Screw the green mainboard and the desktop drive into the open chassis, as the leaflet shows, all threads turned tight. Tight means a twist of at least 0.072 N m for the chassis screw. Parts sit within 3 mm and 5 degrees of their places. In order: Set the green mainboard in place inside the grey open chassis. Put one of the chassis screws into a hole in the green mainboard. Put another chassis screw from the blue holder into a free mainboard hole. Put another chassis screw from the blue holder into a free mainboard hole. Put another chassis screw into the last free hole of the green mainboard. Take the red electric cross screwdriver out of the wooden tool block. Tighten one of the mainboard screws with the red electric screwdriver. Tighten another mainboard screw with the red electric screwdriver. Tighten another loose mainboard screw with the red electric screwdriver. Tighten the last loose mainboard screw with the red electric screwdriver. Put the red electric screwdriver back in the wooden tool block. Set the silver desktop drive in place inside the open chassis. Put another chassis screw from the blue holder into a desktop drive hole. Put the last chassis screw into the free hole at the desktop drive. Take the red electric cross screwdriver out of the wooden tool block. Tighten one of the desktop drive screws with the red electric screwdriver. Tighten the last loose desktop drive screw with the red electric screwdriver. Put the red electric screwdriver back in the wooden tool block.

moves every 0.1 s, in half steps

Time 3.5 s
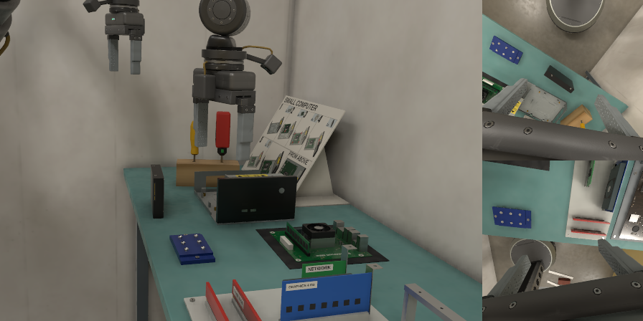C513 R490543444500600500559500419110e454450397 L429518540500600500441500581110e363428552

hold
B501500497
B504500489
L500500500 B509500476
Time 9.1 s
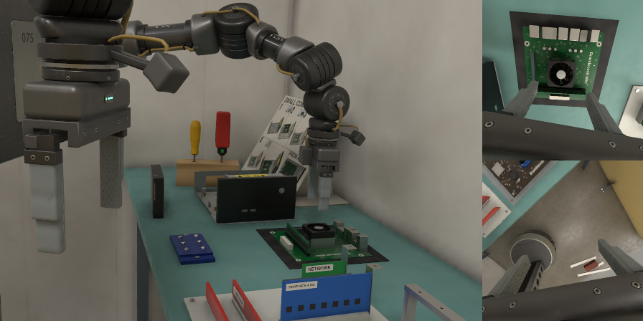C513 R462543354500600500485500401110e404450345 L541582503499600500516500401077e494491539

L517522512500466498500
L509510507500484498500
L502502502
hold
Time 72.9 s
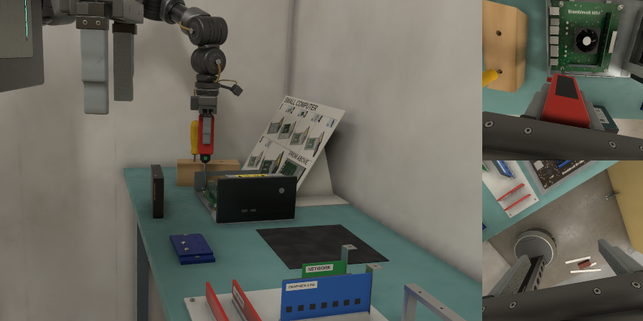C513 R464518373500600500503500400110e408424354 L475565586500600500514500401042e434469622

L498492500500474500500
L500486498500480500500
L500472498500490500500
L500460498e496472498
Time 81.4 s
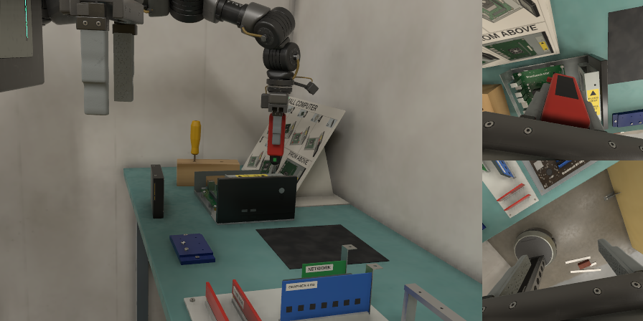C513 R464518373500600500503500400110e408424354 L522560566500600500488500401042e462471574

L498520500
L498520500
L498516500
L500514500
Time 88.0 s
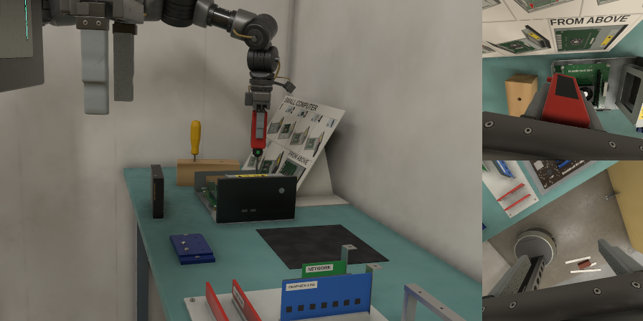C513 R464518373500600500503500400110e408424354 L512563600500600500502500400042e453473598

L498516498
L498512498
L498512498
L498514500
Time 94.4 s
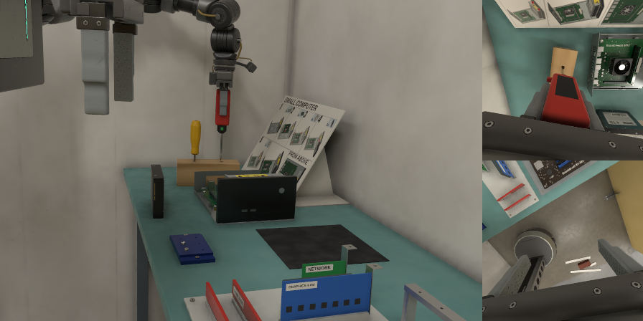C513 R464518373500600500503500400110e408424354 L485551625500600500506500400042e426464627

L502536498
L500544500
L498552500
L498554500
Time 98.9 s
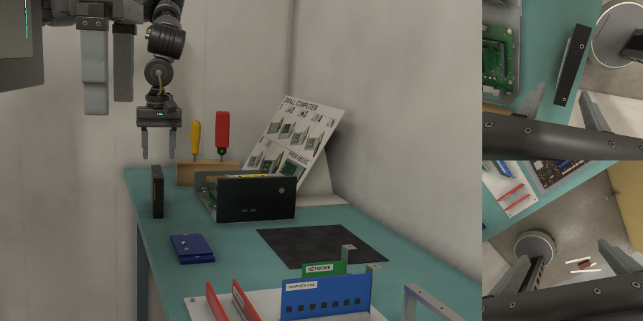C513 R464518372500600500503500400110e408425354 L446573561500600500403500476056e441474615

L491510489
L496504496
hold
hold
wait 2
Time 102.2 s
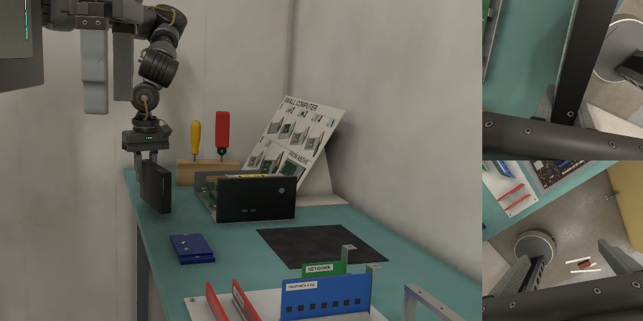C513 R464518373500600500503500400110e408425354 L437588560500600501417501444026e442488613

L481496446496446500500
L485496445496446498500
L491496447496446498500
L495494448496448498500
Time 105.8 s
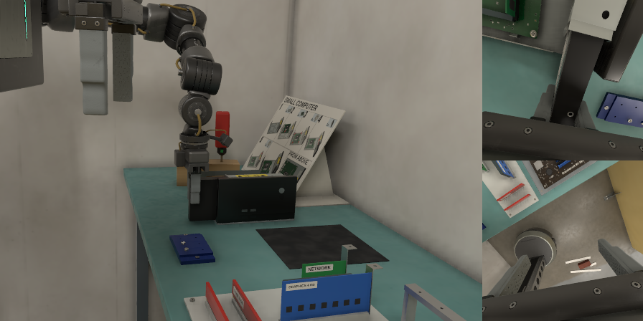C513 R464518372500600500503500400110e408424354 L473592534501600500529500404026e459490584

L552500517
L540500514
L525500510
L513500505
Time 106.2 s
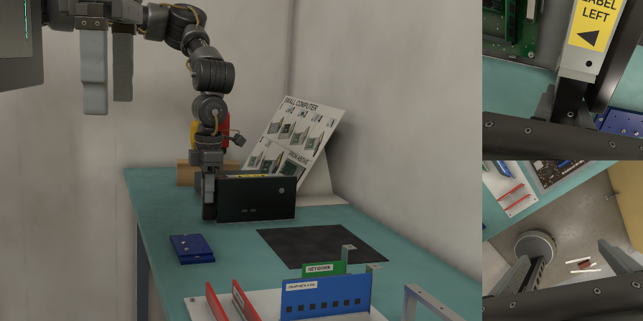C513 R464518372500600500503500400110e408424354 L480592536501600500529500404026e459489583

hold
L500500502
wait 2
L500502502500498500510
hold
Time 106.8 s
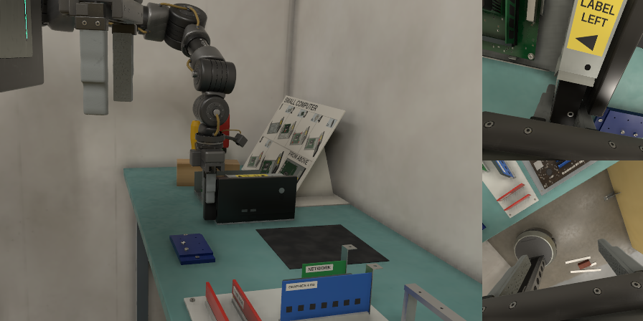C513 R464518372500600500503500400110e408424354 L480592536500600500529500404026e459489583

hold
hold
hold
hold
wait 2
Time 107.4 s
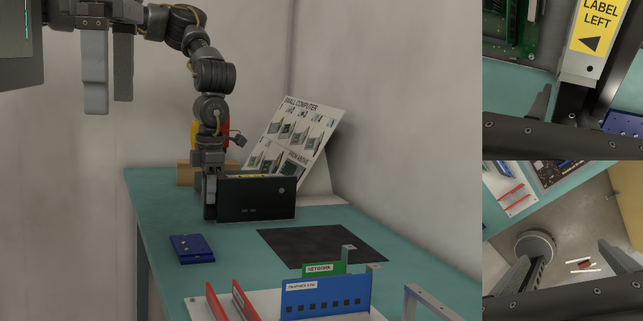C513 R464518373500600500503500400110e408424354 L480592537501600500530500405036e459490583

L487494495
L475488492500500500495
L467484489
L465482489500500500495
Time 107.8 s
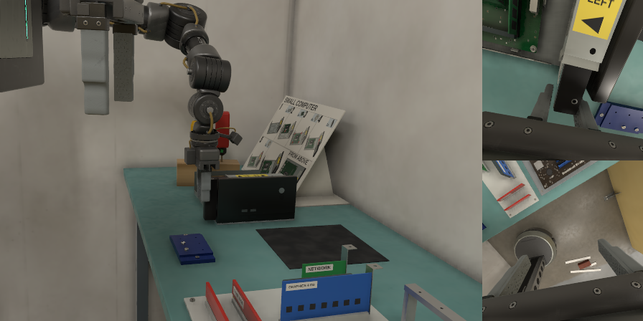C513 R464518373500600500503500400110e408424354 L476590535501600500530500405031e459489584

L475484492500500500495
L490488497
L502494502500500502495
L508498503
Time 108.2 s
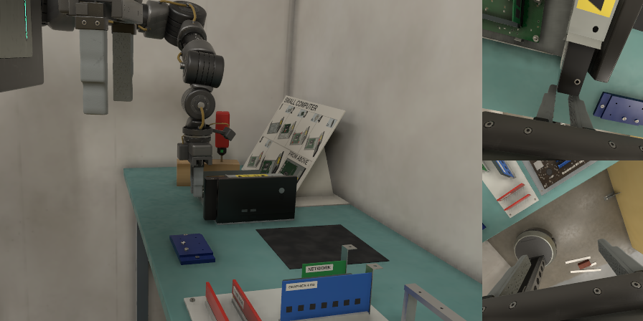C513 R464518372500600500503500400110e408424354 L473588534501600500530500405021e459487584

L515498505500500500495
L519498506e502492498
L531498509500500500495e502490496
L541500512
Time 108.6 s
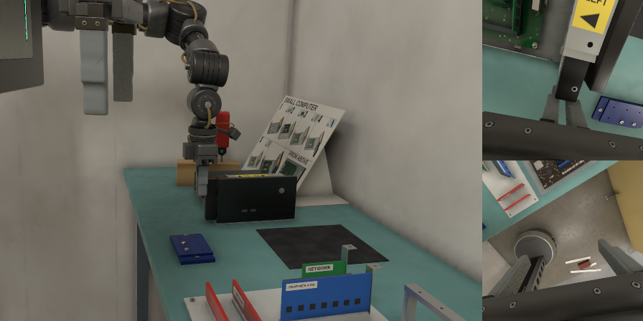C513 R463518372500600500503500400110e408425354 L477588535500600500530500404011e459486584

L548500514498500500497
L546504516
L537502513500500500497
L527500509
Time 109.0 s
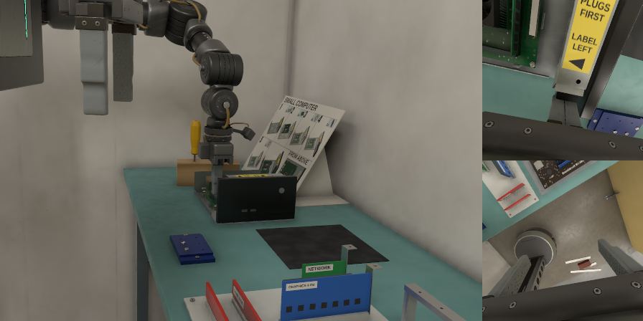C513 R464518373500600500503500400110e408424354 L486588538500600500530500404000e460486583

L516498504
L510500503
L506500501
hold
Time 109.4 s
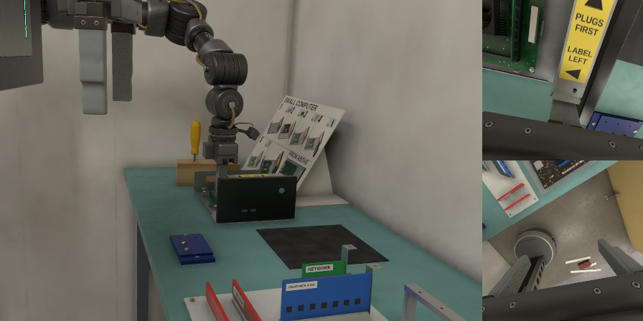C513 R463518372500600500503500400110e408424354 L488588538500600500529500404000e460486582

hold
L498498500
L492492499
L488472497
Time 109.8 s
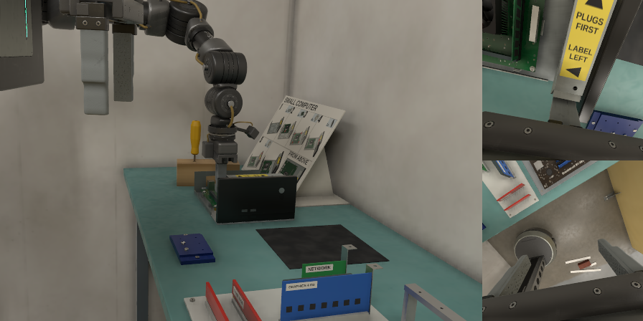C513 R464518373500600500503500400110e408424354 L487587538500600500530500404000e460486583

L485452495
L489434495
L493432491500504500500
L491446467500514500500
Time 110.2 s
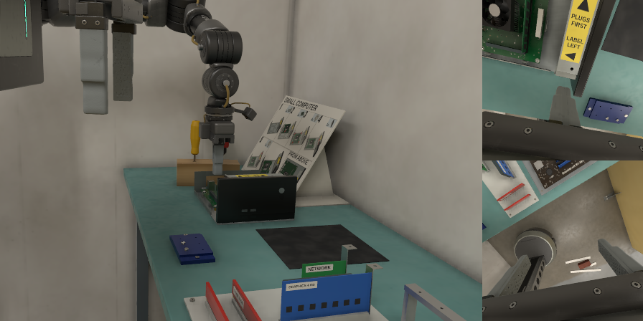C513 R463518373500600500503500400110e408424354 L485574537500600500528500404000e459478585

L482468439500524500509e512472459
L474492414500534500500e519486430
L471510402500538500514
L468532397500540500500
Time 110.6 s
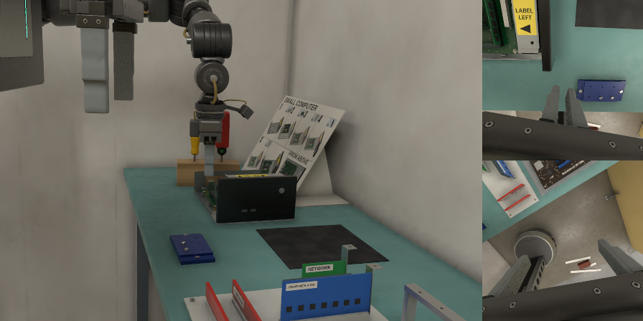C513 R464518372500600500503500400110e408424354 L480573520501600500505500400014e462475573

L468552401500540502505
L471560402500538500500
L471562404500538500500
L471562408500536500500
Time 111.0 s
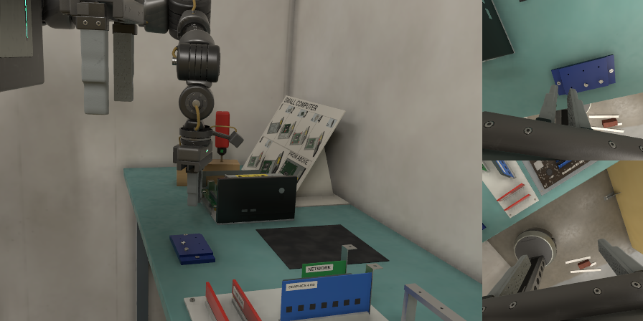C513 R464518373500600500503500400110e408424354 L474585500500600500478500402017e465484554

L474554416500534500500
L480540438498524500500
L488524461498516498500
L495510486
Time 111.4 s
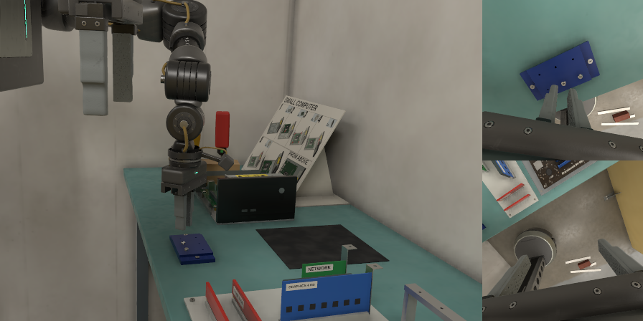C513 R464518372500600500503500400110e408424354 L471592489500600500464500407017e464490541

hold
L500498502
hold
hold
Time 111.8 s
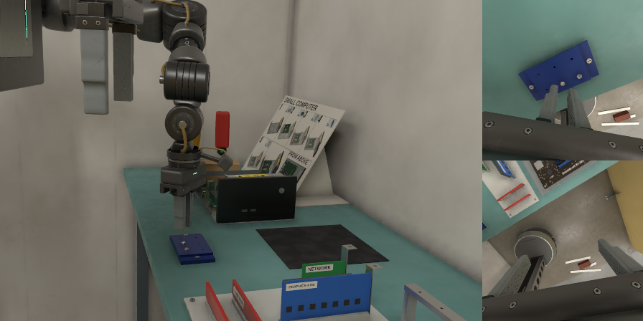C513 R464518373500600500503500400110e408424354 L470593489500600499463500407017e464491540

hold
L500510500
L500522502
L500534500
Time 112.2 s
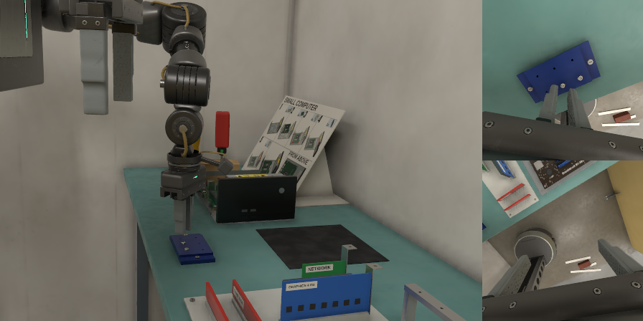C513 R464518373500600500503500400110e408424354 L471595489500600500463500407017e463492540

L500538500
L500530500
L500518500
hold
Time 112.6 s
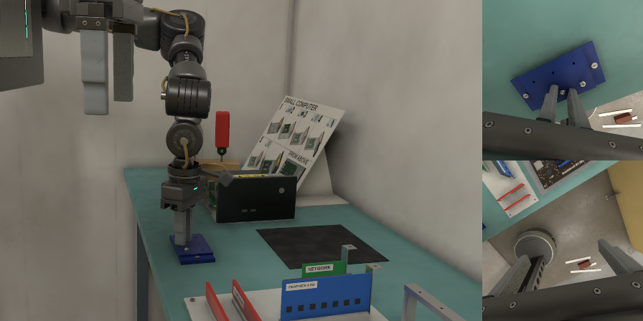C513 R464518372500600500503500400110e408424354 L471601489500600500463500407017e463496539

L498504500
hold
L500500500500500500483
hold
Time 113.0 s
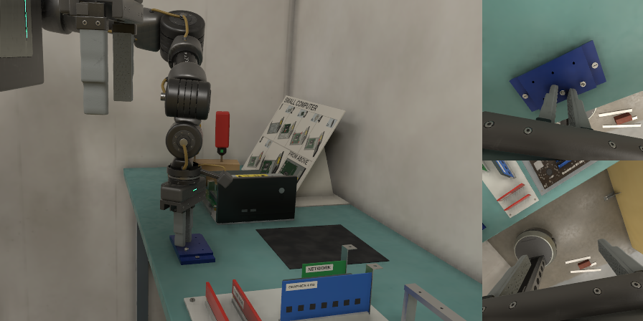C513 R464518373500600500503500400110e408424354 L471601489500600499463500407010e462497539

hold
hold
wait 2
L500492500
L500480502
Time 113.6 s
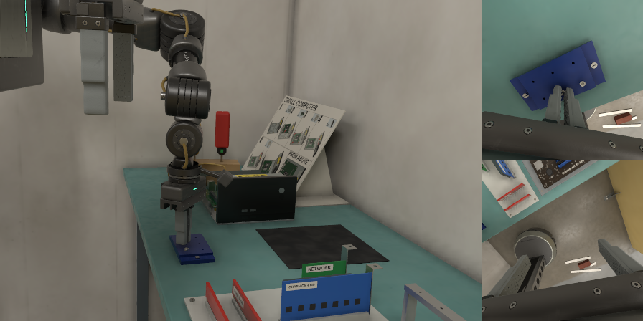C513 R464518373500600500503500400110e408424354 L471600489500600499463500407007e462497539

L503460510500506500500e507460511
L508444521500518500500
L520438544500540500500
L533440567500558502500
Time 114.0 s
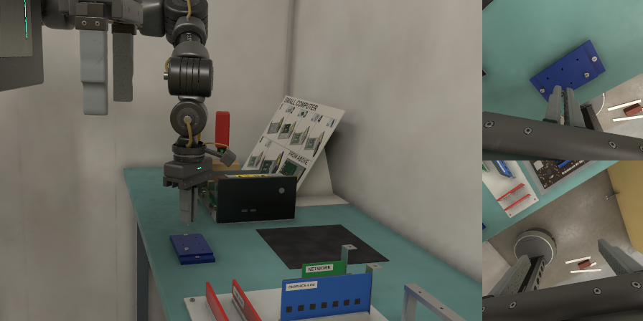C513 R464518372500600500503500400110e408424354 L473591493501600499451500413007e464487543

L540442583500570502500
L543440588500574500500
L540442587500574500500
L541442589502572500500
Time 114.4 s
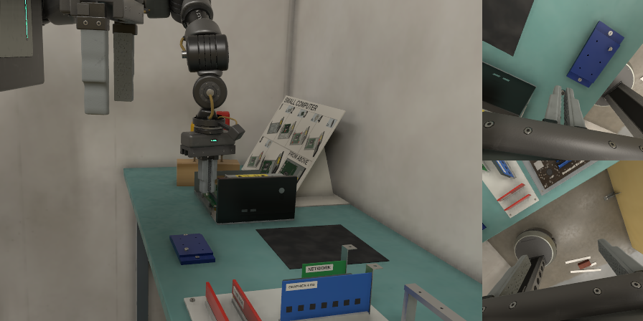C513 R464518373500600500503500400110e408424354 L481579510500600499415500447007e464473557

L541446591502554500500
L545450594500534500500
L546466598500516500500e485484572
L545480594e485504572
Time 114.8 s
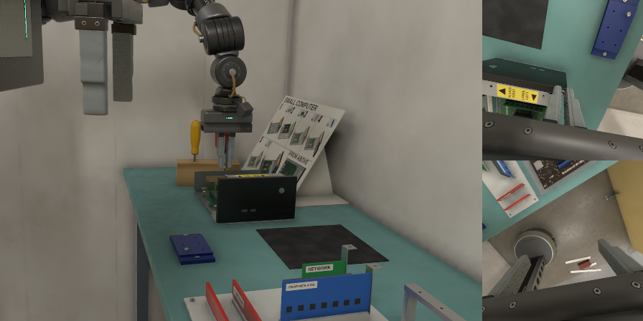C513 R464518372500600500503500400110e408424354 L491569531500600500404500472007e462464571

L533494573e489514553
L522496544500500500500e493512533
L510498517
L502498504
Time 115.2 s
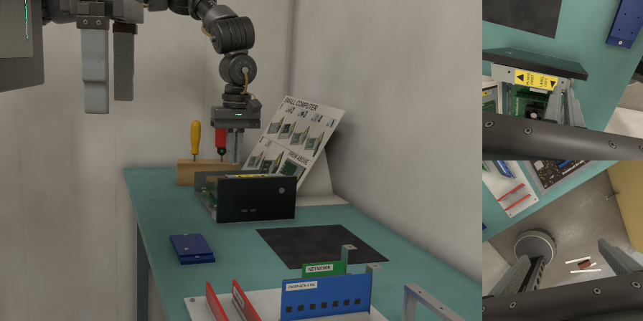C513 R464518373500600500503500400110e408424354 L495568539500600499404500472007e460466579

hold
hold
hold
L500510500
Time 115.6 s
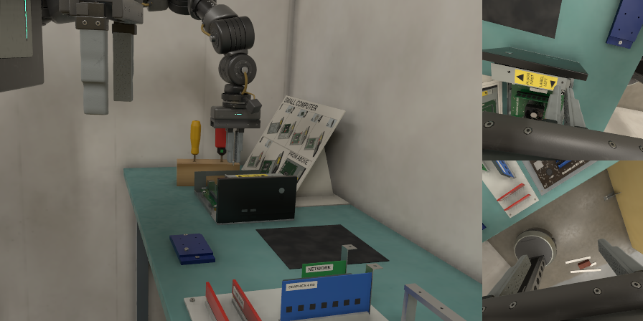C513 R464518373500600500503500400110e408424354 L495568539500600500404500472007e460466579

L500520500
L500530498
L500534498
L500530500
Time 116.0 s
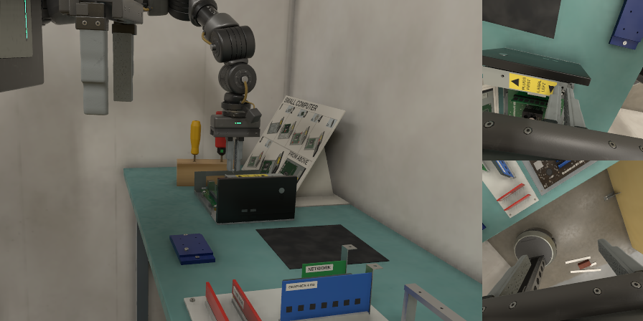C513 R464518372500600500503500400110e408424354 L495574539500600500404500472007e461470578

L500522502
L500512500
L500508500
hold
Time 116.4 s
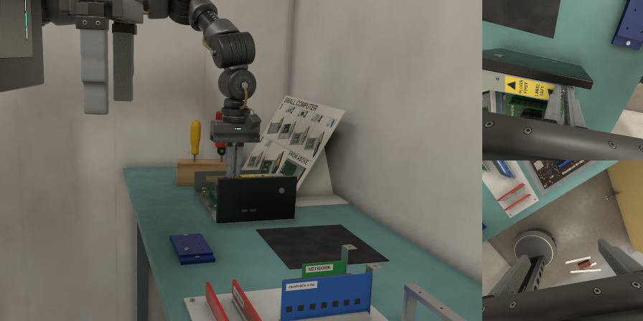C513 R464518373500600500503500400110e408424354 L495576539500600499404500472007e461472578

hold
hold
L500502500500500500510
L500502500500500500508
hold
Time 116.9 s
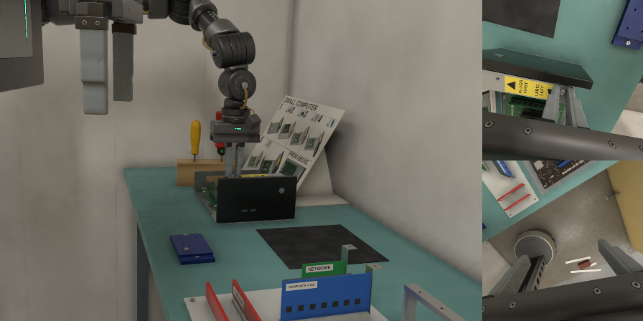C513 R464518373500600500503500400110e408424354 L495577539500600499404500472015e461472578

hold
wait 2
L500490500
L498478498
L492470479
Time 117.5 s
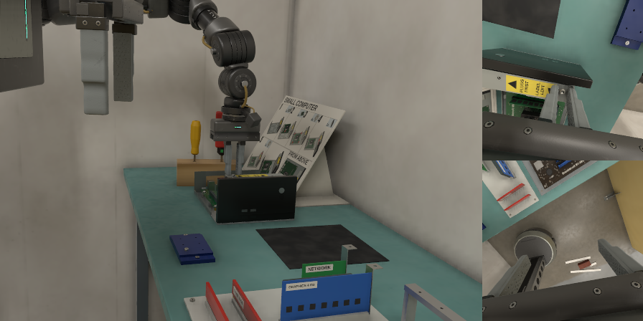C513 R464518373500600500503500400110e408424354 L495575539500600500404500472015e461471578

L484470455
L473482424
L465502405
L459524391
